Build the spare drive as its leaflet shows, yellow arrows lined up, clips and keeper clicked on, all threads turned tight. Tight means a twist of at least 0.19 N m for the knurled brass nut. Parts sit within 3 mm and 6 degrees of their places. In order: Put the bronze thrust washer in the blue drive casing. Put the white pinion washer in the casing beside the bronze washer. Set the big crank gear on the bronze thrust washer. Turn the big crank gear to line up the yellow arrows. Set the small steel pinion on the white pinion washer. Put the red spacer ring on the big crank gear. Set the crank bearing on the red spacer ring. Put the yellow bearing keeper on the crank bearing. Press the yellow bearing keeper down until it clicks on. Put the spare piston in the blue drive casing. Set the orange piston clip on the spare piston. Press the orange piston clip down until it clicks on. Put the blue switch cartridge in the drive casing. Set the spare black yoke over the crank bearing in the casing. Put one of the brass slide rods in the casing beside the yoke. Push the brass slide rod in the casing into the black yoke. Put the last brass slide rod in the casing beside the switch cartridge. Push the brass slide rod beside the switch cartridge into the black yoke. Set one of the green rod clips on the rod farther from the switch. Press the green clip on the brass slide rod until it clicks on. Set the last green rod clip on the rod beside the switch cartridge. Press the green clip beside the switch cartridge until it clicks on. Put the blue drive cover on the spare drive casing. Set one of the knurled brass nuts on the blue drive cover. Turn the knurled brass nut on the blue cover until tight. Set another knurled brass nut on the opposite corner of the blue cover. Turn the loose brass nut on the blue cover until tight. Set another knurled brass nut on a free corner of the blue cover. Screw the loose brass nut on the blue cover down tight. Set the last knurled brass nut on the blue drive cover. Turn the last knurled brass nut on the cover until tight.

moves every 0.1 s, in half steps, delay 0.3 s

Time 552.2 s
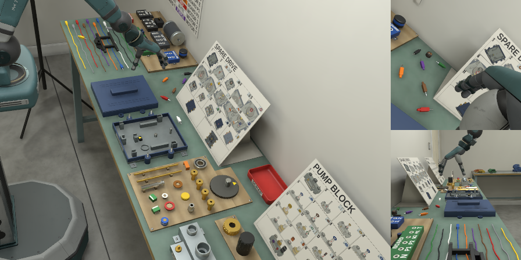C541 R482727595500600500594500535096t515488623i524605624m506606625e396614559

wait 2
Ri501500500
Ri502500500m501500500
Rm502500500
Rm502500500
hold
Ri501500500
hold
Rt500501500i500499500m500499500
R506500495500502500500t500511501i500485501m500488500
R515502487500504500500t500513501i500485501
R531506471500508500500t500514501i500488500m500488500
R551510451500514500500t500513500i500489500m500488500
R564514434500518500500t500513500i500488500m500488500
R569516423500520498500t500512500i500489500m500488500
R568516415500520498500t500504500i500495500m500494500
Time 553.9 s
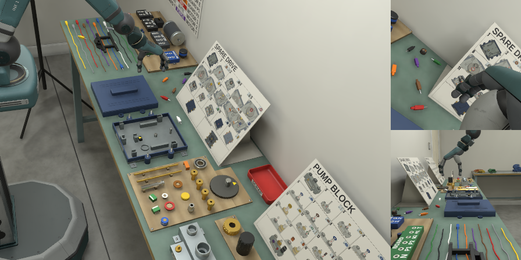C541 R488728589500600500596500529068t515505625i524587625m506590625e400615558

R566518409500520498500t500503500i500497500m500495500
R561520404500520498500t500503500m500496500
R557520400500520498500t500499500m500499500
R552520398500520498500t500508499i500495499m500496499
R546522397500520498500t500501500i500499500m500499500
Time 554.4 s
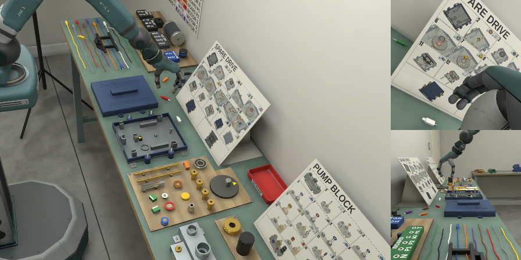C541 R503732571500600500599500514047t515515625i524577625m506578625e409620555

R542522395500520498500t500509499i500496500m500495499
R536522394500518498500t500498500i500502500m500501500
R532524392498518500500t500498500i500502500
R528524391500518500500
R524524391500518498500
